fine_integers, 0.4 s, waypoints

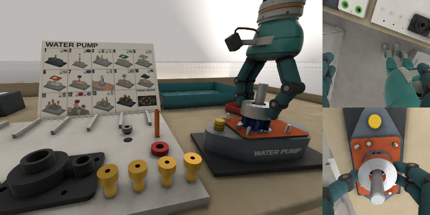R 328 -345 106, -1 -1 -100, 92 -39 -1, 50, tips 0 -33 145, 12 34 147, -12 34 146. L 344 275 398, 0 0 -100, 0 -100 0, 126, tips 0 75 145, 12 -74 147, -12 -74 147. Base. Head -29 18. Camera 190 -45 189, 83 -45 -31, -48 -88 0
32814,-34532,10633,26168,17366,-183,5038,0,-3344,14520,1152,3398,14664,-1151,3411,14623,34375,27535,39769,31410,30,-6,12610,0,7513,14545,1152,-7406,14654,-1152,-7406,14654,0,0,0,-4989,3192

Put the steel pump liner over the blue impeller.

32829,-34546,9586,26021,17527,-137,3546,0,-1783,14144,1151,1950,14381,-1151,2065,14351,34372,27541,39771,31409,31,-4,12610,0,7513,14545,1152,-7406,14654,-1152,-7406,14654,-12,-1,-1,-4960,3173
